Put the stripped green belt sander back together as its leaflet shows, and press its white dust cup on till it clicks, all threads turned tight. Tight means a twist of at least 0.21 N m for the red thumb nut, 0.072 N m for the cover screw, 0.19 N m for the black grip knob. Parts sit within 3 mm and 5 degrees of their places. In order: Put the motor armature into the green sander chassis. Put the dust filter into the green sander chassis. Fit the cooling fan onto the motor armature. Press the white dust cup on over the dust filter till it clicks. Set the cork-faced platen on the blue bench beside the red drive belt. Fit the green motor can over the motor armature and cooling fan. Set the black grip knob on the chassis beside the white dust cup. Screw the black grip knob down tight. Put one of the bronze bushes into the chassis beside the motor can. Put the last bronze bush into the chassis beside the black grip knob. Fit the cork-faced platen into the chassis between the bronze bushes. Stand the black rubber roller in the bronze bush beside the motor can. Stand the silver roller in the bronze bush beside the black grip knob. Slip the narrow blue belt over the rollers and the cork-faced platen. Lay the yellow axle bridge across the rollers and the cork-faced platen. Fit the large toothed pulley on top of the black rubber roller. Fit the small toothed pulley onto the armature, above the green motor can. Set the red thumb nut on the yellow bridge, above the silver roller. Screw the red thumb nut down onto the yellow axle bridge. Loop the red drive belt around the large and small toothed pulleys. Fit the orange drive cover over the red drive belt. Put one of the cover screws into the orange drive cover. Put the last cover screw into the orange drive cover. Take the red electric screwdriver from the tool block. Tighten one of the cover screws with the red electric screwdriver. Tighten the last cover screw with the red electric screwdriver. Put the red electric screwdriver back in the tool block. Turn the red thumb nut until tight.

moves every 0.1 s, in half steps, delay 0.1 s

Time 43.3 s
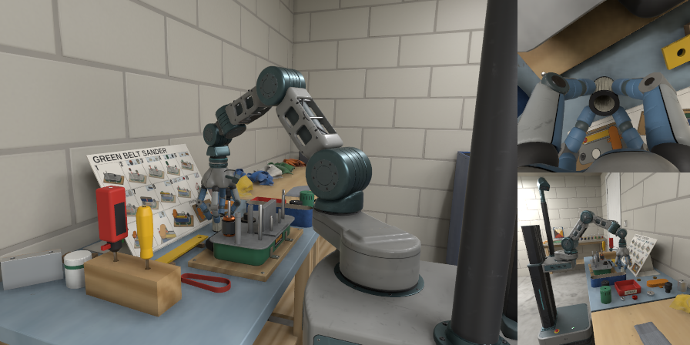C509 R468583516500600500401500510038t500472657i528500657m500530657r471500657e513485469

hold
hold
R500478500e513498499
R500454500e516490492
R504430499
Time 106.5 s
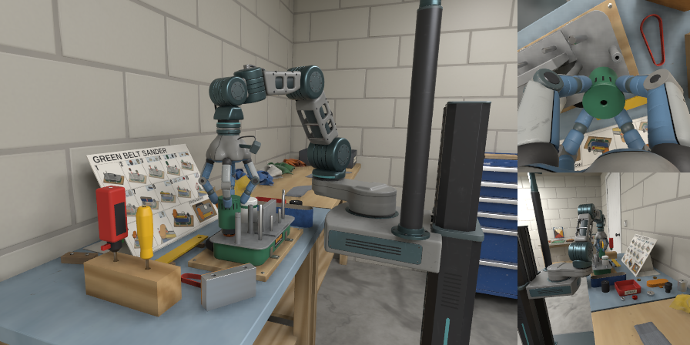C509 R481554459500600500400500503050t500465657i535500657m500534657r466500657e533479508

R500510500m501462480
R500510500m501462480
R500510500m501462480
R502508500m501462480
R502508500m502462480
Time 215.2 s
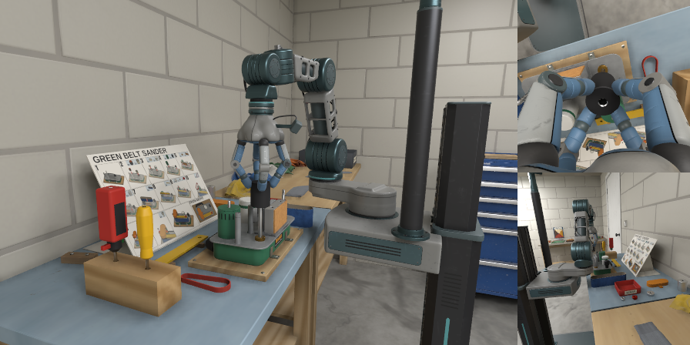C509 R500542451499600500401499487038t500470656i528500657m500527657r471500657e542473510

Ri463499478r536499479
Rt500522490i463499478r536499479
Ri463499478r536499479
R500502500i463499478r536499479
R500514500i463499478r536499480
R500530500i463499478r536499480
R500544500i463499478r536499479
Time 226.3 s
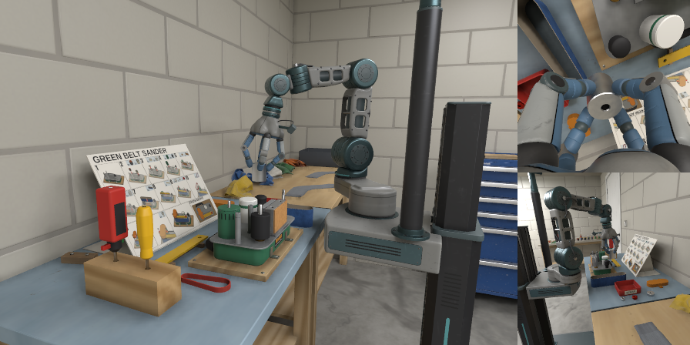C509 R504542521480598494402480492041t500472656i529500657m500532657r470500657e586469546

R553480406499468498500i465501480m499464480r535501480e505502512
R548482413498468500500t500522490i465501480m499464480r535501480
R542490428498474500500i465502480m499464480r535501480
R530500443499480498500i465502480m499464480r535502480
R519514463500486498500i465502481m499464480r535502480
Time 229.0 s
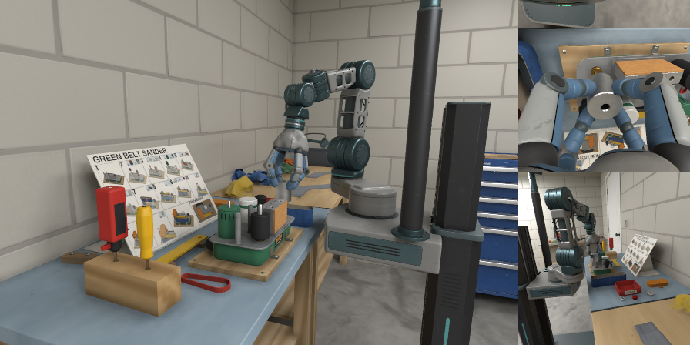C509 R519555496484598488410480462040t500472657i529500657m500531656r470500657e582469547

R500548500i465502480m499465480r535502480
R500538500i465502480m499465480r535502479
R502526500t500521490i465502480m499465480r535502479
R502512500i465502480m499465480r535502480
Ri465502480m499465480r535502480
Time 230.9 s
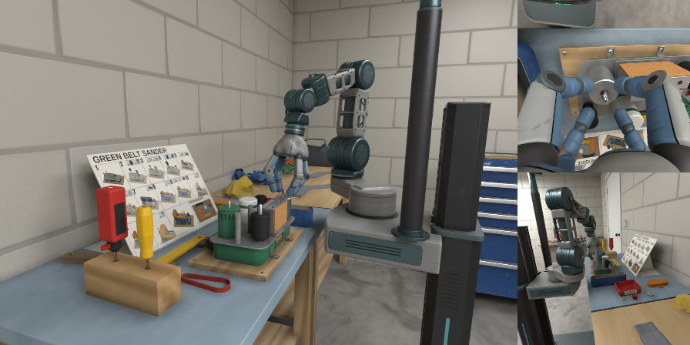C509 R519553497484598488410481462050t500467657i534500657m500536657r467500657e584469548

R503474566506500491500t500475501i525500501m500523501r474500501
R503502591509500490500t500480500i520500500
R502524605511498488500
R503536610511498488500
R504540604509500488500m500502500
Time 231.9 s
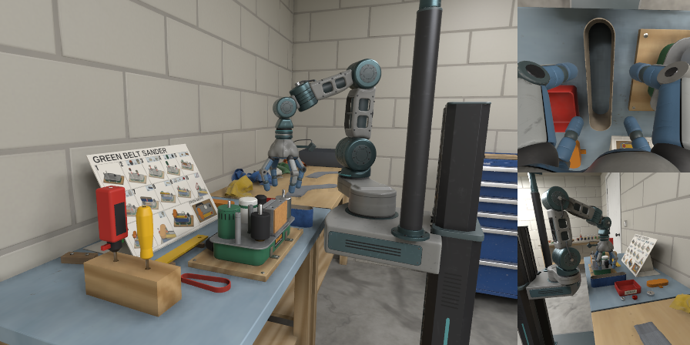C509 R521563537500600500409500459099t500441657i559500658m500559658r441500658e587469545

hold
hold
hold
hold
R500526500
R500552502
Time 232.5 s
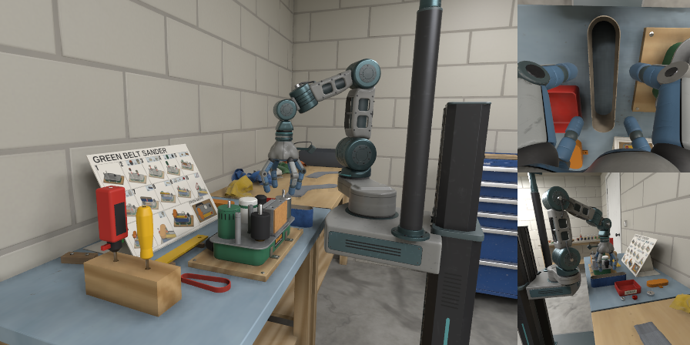C509 R521567537500600500409500459099t500441657i559500658m500559658r441500658e586468545

R501564502
R502562500
R502548500500500500500
R500532500
R500514500
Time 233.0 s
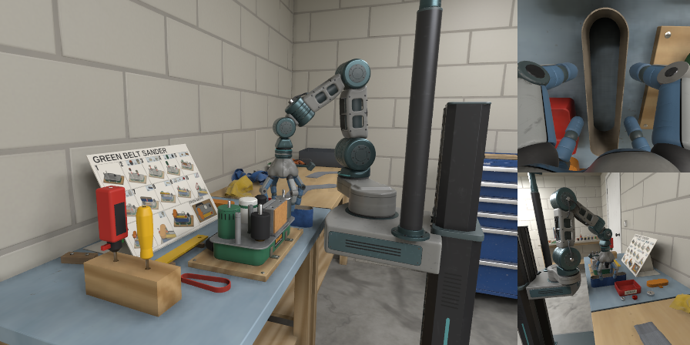C509 R521579538500600500409500459099t500441657i559500658m500559658r441500658e577469544

R500504500
hold
Rt500505500i495500500m500495500r505500500
hold
Rt500505500i495500500m500495500r505500500
Rt500505500i495500500m500495500r505500500
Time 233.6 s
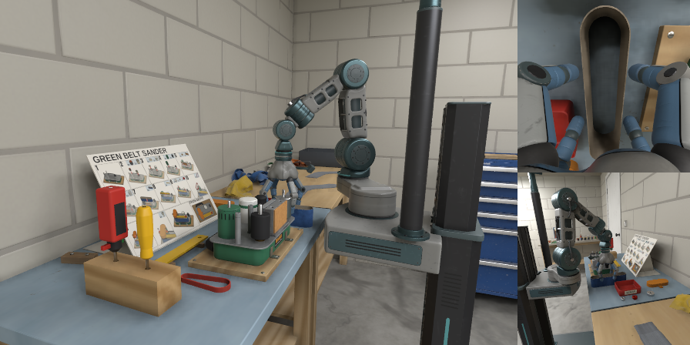C509 R521580538500600500409500459090t500445657i555500658m500555658r445500658e577469544

Rt500505500i495500500m500495500r505500500
Rt500505500i495500500m500495500r505500500
Rt500505500i495500500m500495500r505500500
Rt500505500i495500500m500495500r505500500
Rt500501500i499500500m500499500r501500500
Rt500503499i495500499m500495499r505500499
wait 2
R500478500t500502500
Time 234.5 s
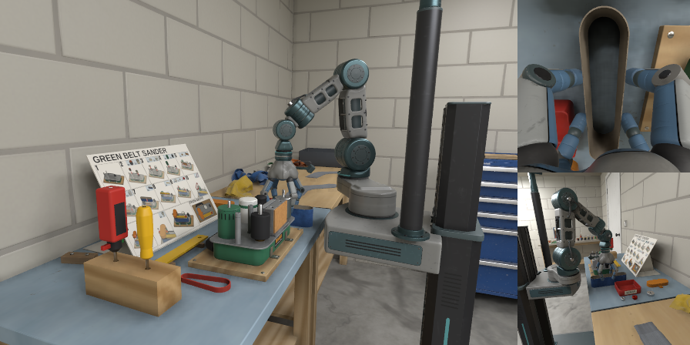C509 R521580538500600500409500459077t500452657i549500658m500548658r452500657e577469544

R500454500
R500428498
R499414496500504500500
R496414483500512500500
R494424466500522498500
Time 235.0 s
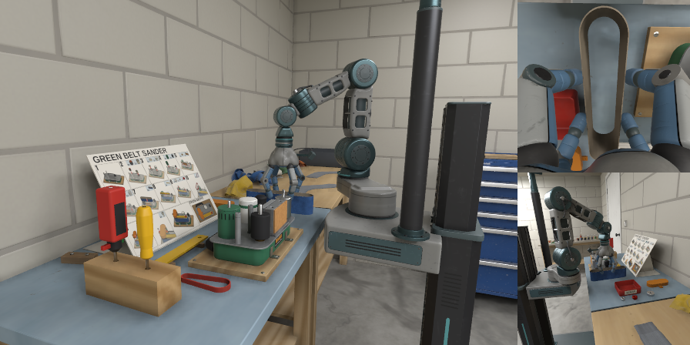C509 R521564537499600500408499462077t500452657i549500658m500548658r452500657e587469545

R490428448500534498500
R487430435500544498500
R486432429500548498500
R484434428498548500500
R485444424498548500500e465496490
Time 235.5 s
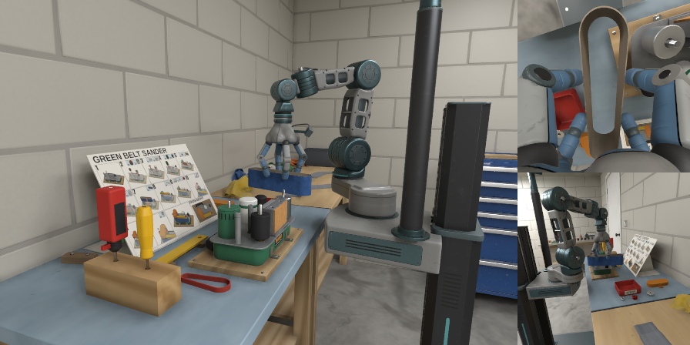C509 R518545522500600501400500496077t500452657i549500658m500548658r452500657e585469546

R486458423500552498500
R487476419500554498500
R481492415498556500500
R484498414498556501500
R486500414500556500500
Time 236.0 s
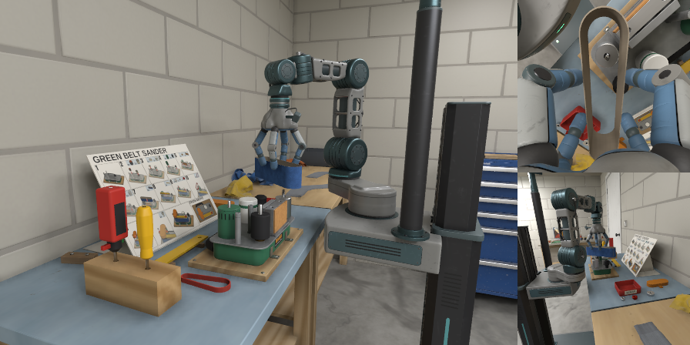C509 R514537501500600500410500544077t500452657i549500658m500548658r452500657e572468541

R484500414500556500500
R483502416500556500500
R486502421498554501500
R487506425498550501500
R490518440498540501500
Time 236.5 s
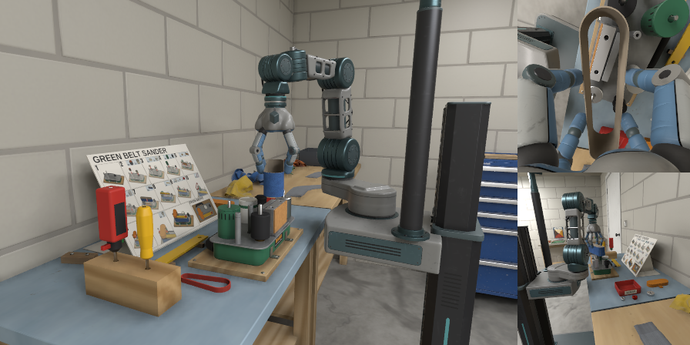C509 R510537479500600500443500582077t500452657i549500658m500548658r452500657e558470530

R492528457500530500500
R495530476500518500500
R496526489498508501500
R501516496498502501500
hold
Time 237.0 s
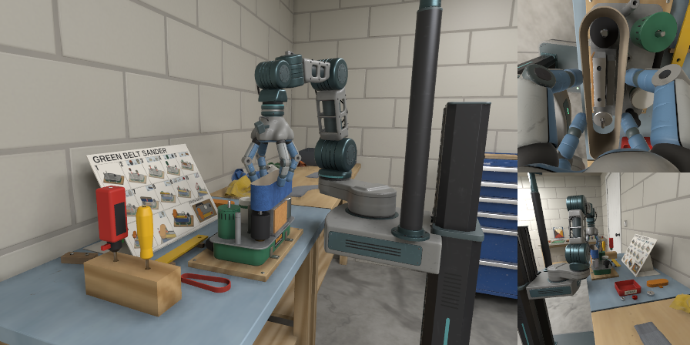C509 R508544470500600500460500592077t500452657i549500658m500548658r452500657e555471525

R500500500500500500500
hold
hold
R498504500500502500500
R498508500
R498510500
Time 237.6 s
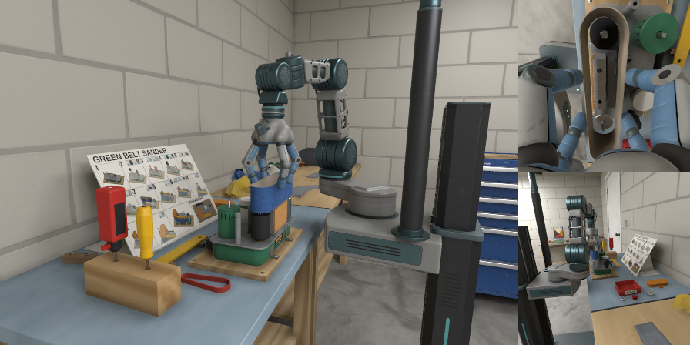C509 R508545470500600500461500592077t500452657i549500658m500548658r452500657e554471525

R500508500
R500508500
R500510500
R500510500
R500510500
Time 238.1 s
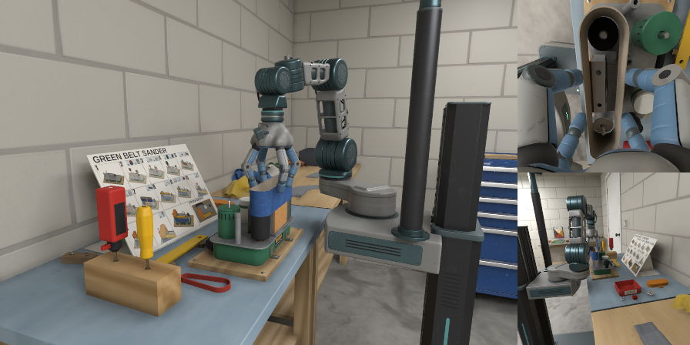C509 R508548470500600500461500592077t500452657i548500657m500548658r452500657e554471525

hold
hold
hold
R502522500
R502544500
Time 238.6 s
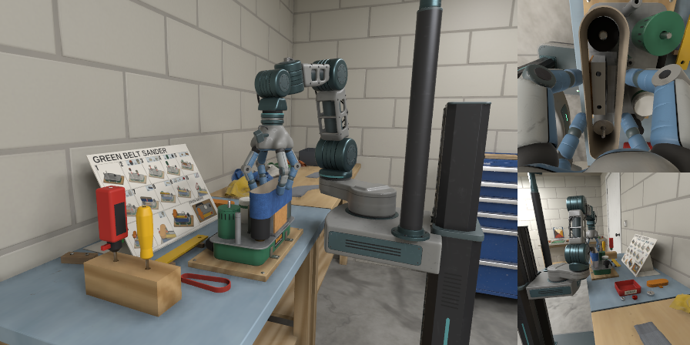C509 R508549470500600500461500592077t500452657i548500657m500548657r452500657e554471524

R500554500
R500552500
R500540500
R498528500i500499500
R498522500
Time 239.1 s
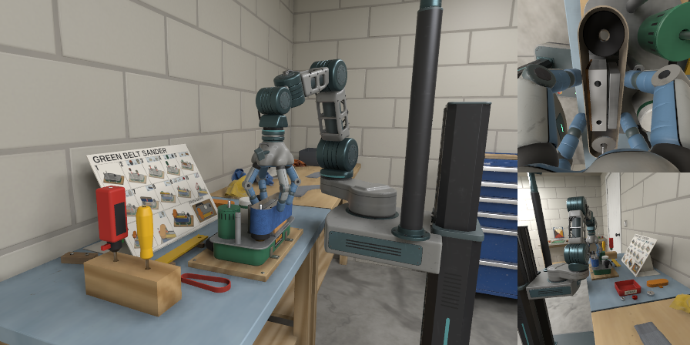C509 R508559470498600499461500592076t500452657i544500656m500547657r451500658e554472523

Ri500500501
hold
hold
R496508499
R496500499
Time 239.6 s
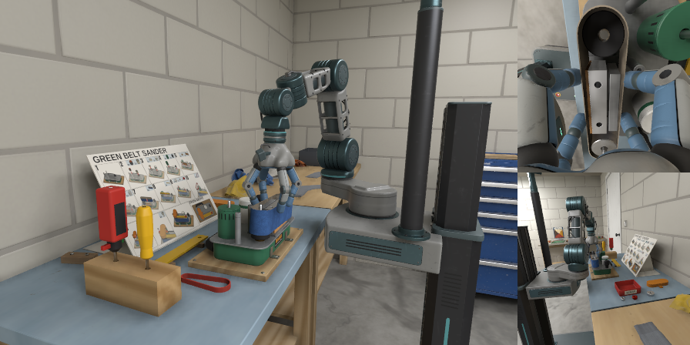C509 R509560470497600499461500592076t500451657i545500655m500547657r451500658e554472523

R498498501
R499496504
R502498509
R503500513
R506500518
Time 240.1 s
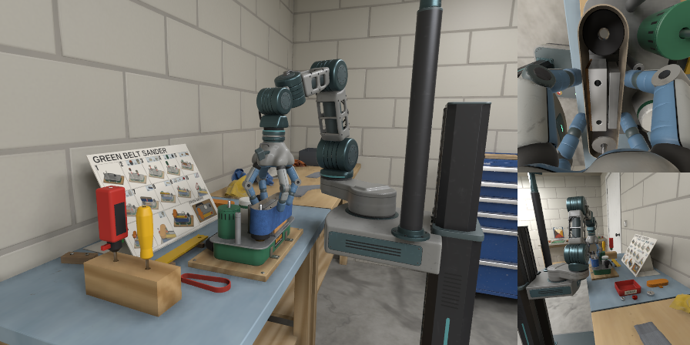C509 R509559472499600499461500592076t500451657i547500657m500547657r452500657e554472524

R506500518i495500499r504500499
R507500514e511502505
R505500512
R504504509i496500500m501497500r503500500
R501506506
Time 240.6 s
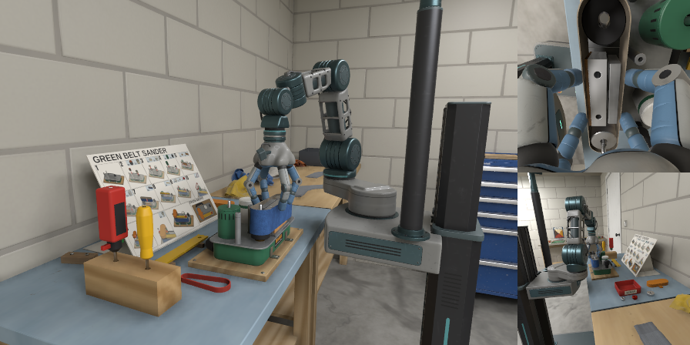C509 R510559474499600500461500592076t500452657i548500657m500547657r452500657e556472525

R501506504m501497500
Rm501497499
Ri496500499m502497499
Rm502497499
Rm502497499
R501504504m502497500r503500500
R501506504m502497500
R501510504m502497500
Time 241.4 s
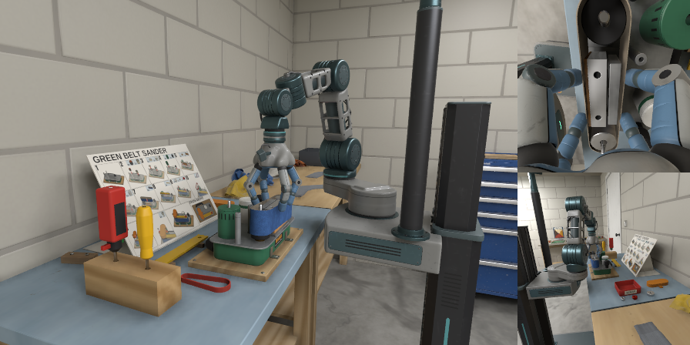C509 R510560474500600500461500592076t500452657i548500657m500547657r452500658e556472525

R501512504m502497500
R501512504m502497500
Rm502497500
Ri495500499m502497499
Rm502497499
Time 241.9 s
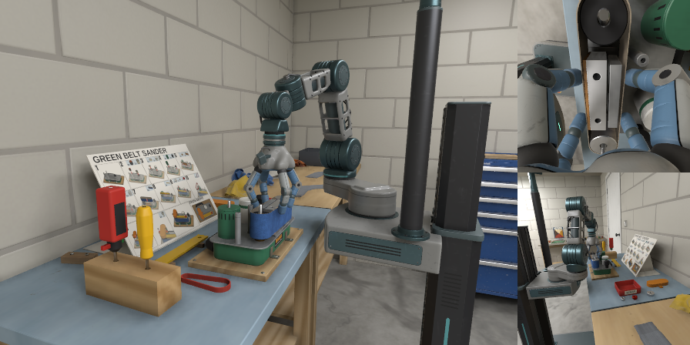C509 R510562474500600500461500592076t500452657i548500657m500547657r452500658e555472524

Rm502497499
R500500500m502497500
Rm502497500r503501500
Ri496500500m502497500r503501500
Rm502496500r503501500
Rm502496499r503501499
Ri495500499m502496499r503501499
Rm502497499r503501499
Rt500502500m502497500r503501500
Ri497500500m502497500r503501500
Rt500501500i499500500m501499500r501500500
Rt500499500i501500500m500501500r499500500
Rt500497500i503500500m500503500r497500500
Rt500496500i503500500m500504500r496500500
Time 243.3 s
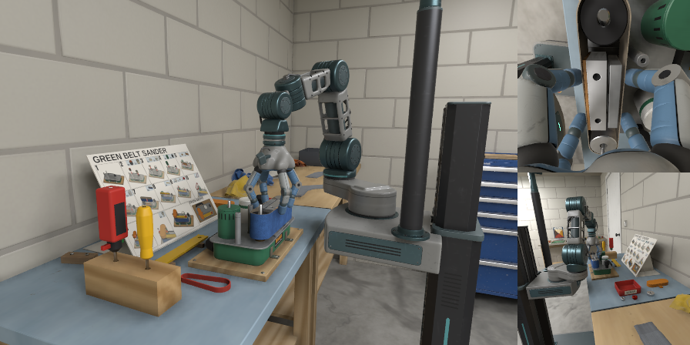C509 R510562474500600500461500592078t500451658i548500657m500548657r451500658e555472524

Rm500503500
hold
Ri502500500
R500498500m500501500
R500482500
R500462502t500504500i497500500m500497500r504500500
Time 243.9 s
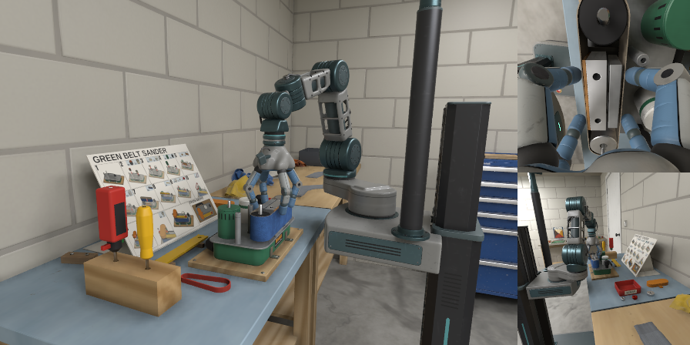C509 R510561474500600500461500592085t500448658i552500657m500551657r448500658e556472525

R490452498500494500500t500505500i495500500m500495500r505500500
R479452493500484500500t500505500r505500500
R455462483500470500500t500502500i498500500m500498500
R434474474500458500500t500504499i495500499m500495499r506500499
R421484469500448498500t500502500i498500500m500498500r502500500
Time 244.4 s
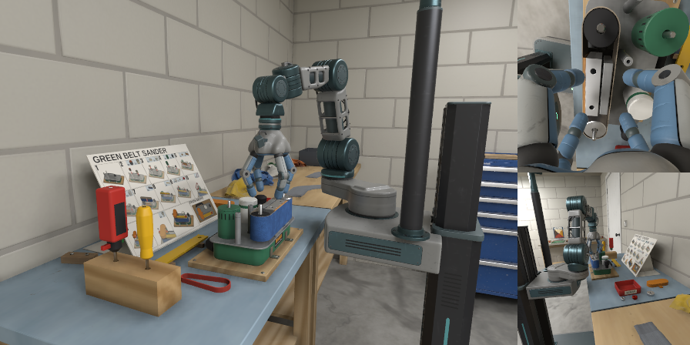C509 R501550471500600500443500582075t500453657i547500657m500547657r453500658e550473522

R415490467500444500500t500504499i495500499m500495499r505500499
R413496467500442502500t500499500i501500500m500501500r499500500
R413500467500442502500t500499500
R413502467500444502500i502500501m500502501
R411502466500444502500
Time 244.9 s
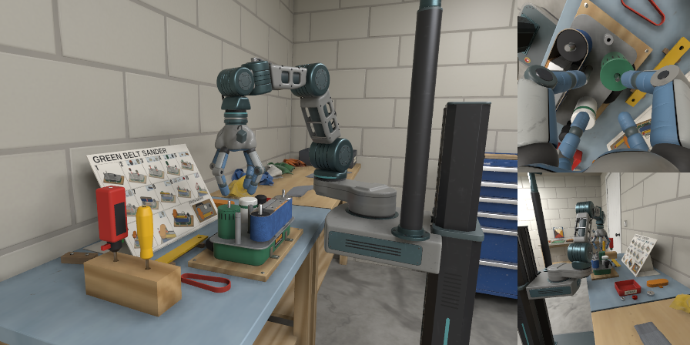C509 R481548463501600500412501547072t500454657i546500657m500545657r455500657e532479510

R413506467500442502500
R414514465500442502500
R417530468500446502500
R421548469500448502500
R426564472500452502500
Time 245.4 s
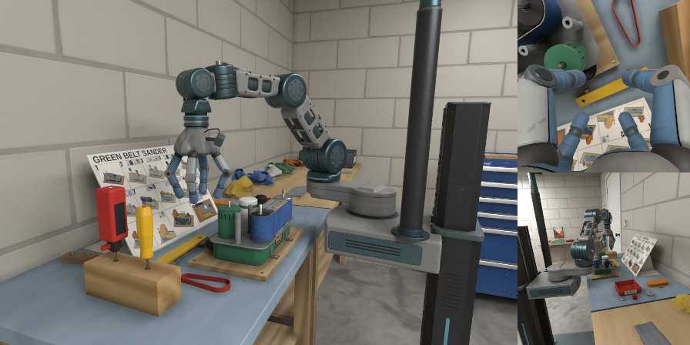C509 R458552455501600500400501497073t500454657i546500658m500546658r454500657e513489497

R432572473500456502500
R445568479500464502500
R457560481500472502500
R472546489499482504500
R483534494499490504500
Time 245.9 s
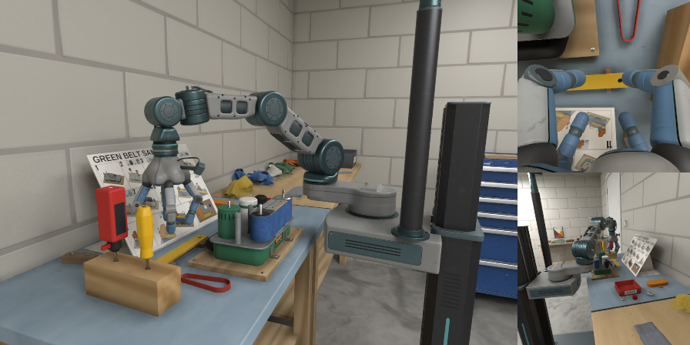C509 R443569449501600500407501464073t500454657i546500658m500546658r454500657e502501489

R495520497500496502500
hold
hold
hold
R500526502e496518501
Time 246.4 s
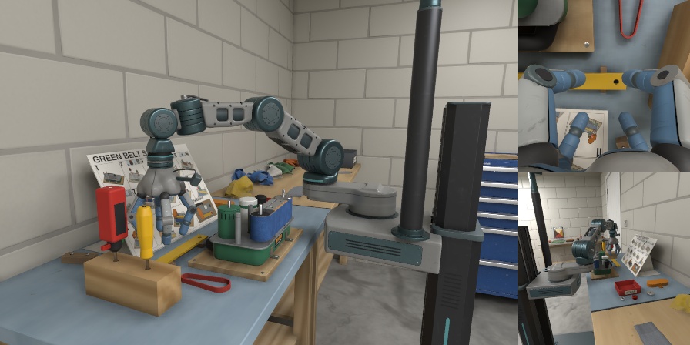C509 R442573448500600500408500461073t500454657i546500658m500546658r454500657e502502488

R500554500
R500568500
R500562500
R502550500
R500532502
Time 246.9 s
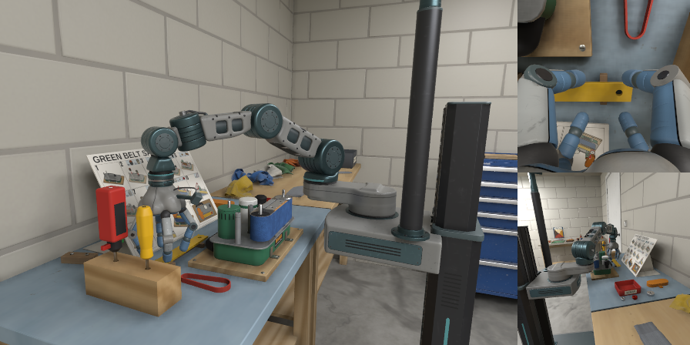C509 R442586448500600500408500461073t500454657i546500658m500546658r454500657e500508488

R500516502
R500504500
R502500500500498500500
Rt500504500i495500500m500495500r504500500
hold
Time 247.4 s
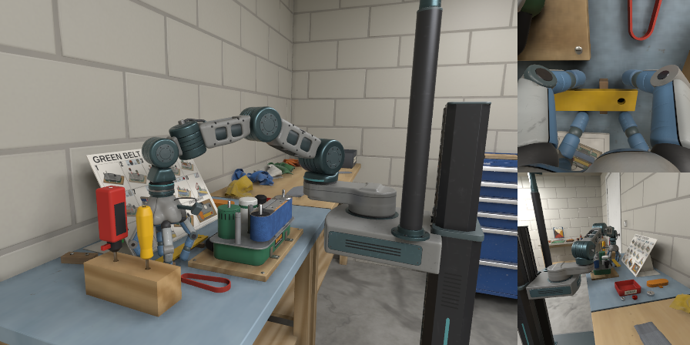C509 R442590448500600500408500460073t500454657i546500658m500546658r454500657e500509488

Rt500504500i495500500m500495500r504500500
Rt500504500i495500500m500495500r504500500
Rt500504500i495500500m500495500r504500500
Rt500504500i495500500m500495500r504500500
Rt500504500i495500500m500495500r504500500
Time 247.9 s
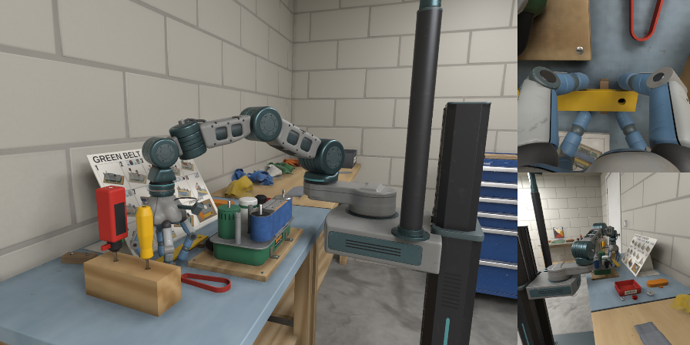C509 R442590448500600500408500460057t500462657i538500658m500538658r461500657e500509488

Rt500504500i495500500m500494500r504500500
Rt500504500i495500500m500499500r504500500
R500500500t500499500i500500499r504500500
Rt500502499i495500498m500494498r503500499
Rt500506498i488500496m500486496r510500497
Rt500512496i481500493m500480492r516500494
Rt500512496i480500493m500480492r517500494
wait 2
R500478500i482500493m500481493
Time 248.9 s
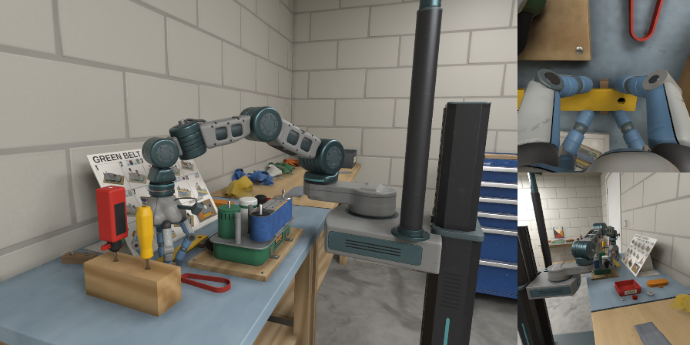C509 R442590448500600500408500460048t500466656i533500657m500533657r466500657e500509488

R500456500
R504430501
R512414503
R534406504
R558408508e547450526
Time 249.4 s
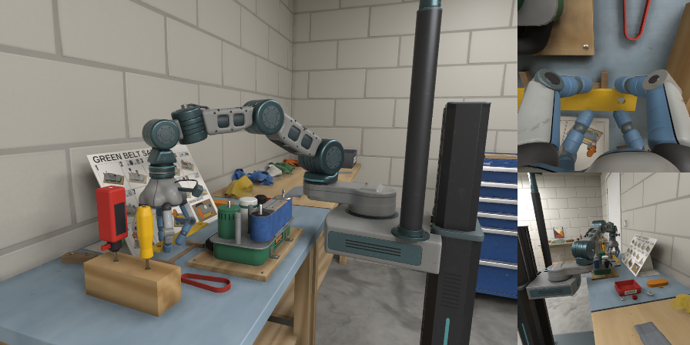C509 R445572449500600500408500460048t500466656i533500657m500533657r466500657e504500490

R575410512
R583414514
R592424512
R602436514
R611458516
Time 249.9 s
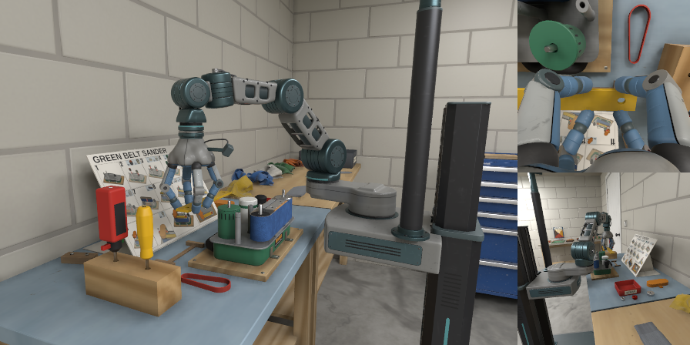C509 R465552451499600500408499460048t500466656i533500657m500533657r466500657e522485500

R618478516
R616492515
R610498514
R595506515
R576512510
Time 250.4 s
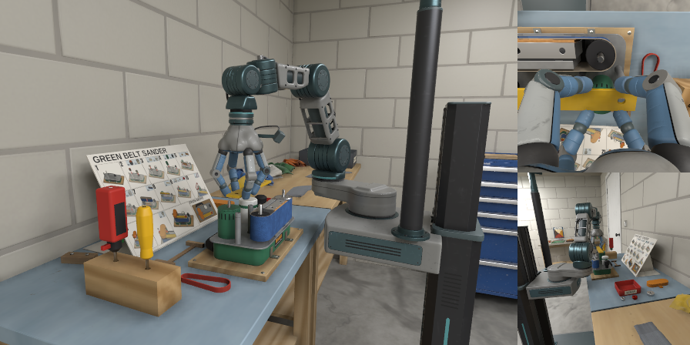C509 R494548455499600500408499460048t500466656i533500657m500533657r466500657e542476511

R550516506
R530516503
R514510501500498498500
hold
hold
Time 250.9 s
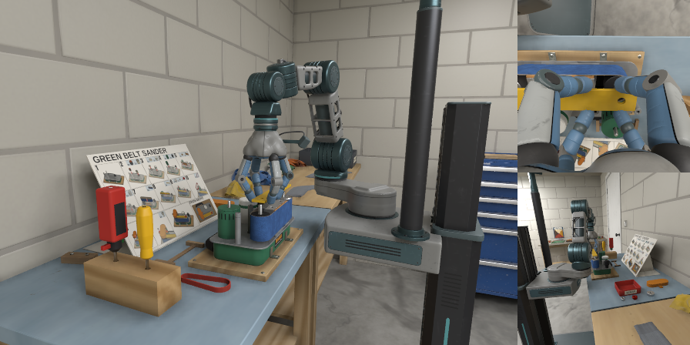C509 R504551456500600500408500460048t500466656i533500657m500533657r466500657e546474514

R500500502
hold
R498504501
R496508501
R498510500
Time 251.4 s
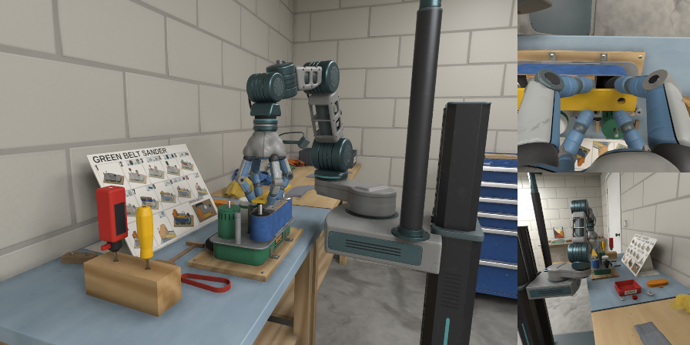C509 R503552457500600500408500460048t500466656i533500657m500533657r466500657e545475514

R500508500
R500508500
R500508500
R500510500t500510497m501481493r516500494
R500510500m501481493e501508496
